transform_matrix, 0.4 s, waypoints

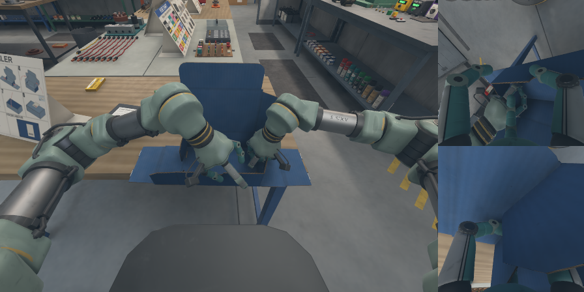R 503 -121 2, 18 17 -97, 1 98 18, 0, tips 0 -10 130, 4 5 132, -6 4 132. L 387 -40 89, -1 -50 -87, 1 87 -50, 72, tips 0 44 147, 38 -22 147, -38 -22 146. Base. Head 0 46. Camera 103 0 490, 69 0 -72, 0 -100 0
right matrix: -0.984 0.013 0.180 0.503 0.045 0.984 0.171 -0.121 -0.174 0.176 -0.969 0.002; gripper: 0.000; thumb: 0.000 -0.010 0.130; index: 0.004 0.005 0.132; middle: -0.006 0.004 0.132
left matrix: -1.000 0.011 -0.008 0.387 0.013 0.866 -0.499 -0.040 0.002 -0.499 -0.866 0.089; gripper: 0.072; thumb: 0.000 0.044 0.147; index: 0.038 -0.022 0.147; middle: -0.038 -0.022 0.146
base: 0.000 0.000 0.000
head: 0.001 0.803

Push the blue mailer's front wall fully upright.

right matrix: -0.882 0.018 0.471 0.505 0.106 0.981 0.161 -0.121 -0.460 0.192 -0.867 -0.006; gripper: 0.004; thumb: 0.000 0.003 0.121; index: -0.013 -0.008 0.114; middle: 0.012 -0.007 0.115
left matrix: -1.000 0.012 -0.008 0.388 0.014 0.866 -0.500 -0.040 0.001 -0.501 -0.866 0.089; gripper: 0.073; middle: -0.039 -0.022 0.146
